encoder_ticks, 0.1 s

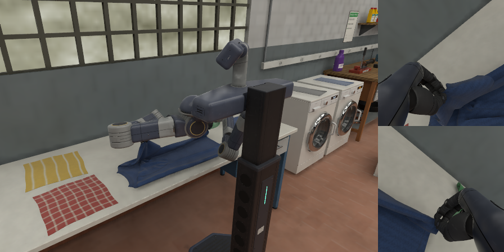R joints -52 27 83 111 5 -71 -41, 511 -264 878, 27 0 -96, 96 0 27, 0, tips 17 48 121, 21 59 126, 4 54 125, -12 49 122, -28 51 109. L joints 69 89 -101 122 40 -58 70, 477 230 957, 16 0 -99, -99 0 -16, 0, tips 15 -48 121, 17 -60 126, 4 -56 125, -13 -51 122, -27 -53 109. Torso joints 569. Base. Camera -694 850 1611, 72 -57 -40, -62 -78 0
1452,2354,2997,3308,2109,1246,1582,0,17,48,121,21,59,126,4,54,125,-12,49,122,-28,51,109,2832,3056,899,3438,2498,1387,2841,0,15,-48,121,17,-60,126,4,-56,125,-13,-51,122,-27,-53,109,569,0,0,2048

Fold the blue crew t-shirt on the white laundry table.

1418,2331,3028,3316,2133,1261,1587,0,19,71,108,20,37,117,4,46,120,-12,49,122,-28,51,109,2860,3028,869,3472,2441,1380,2858,0,19,-73,107,20,-38,117,5,-48,121,-13,-51,122,-27,-53,109,569,0,0,2048
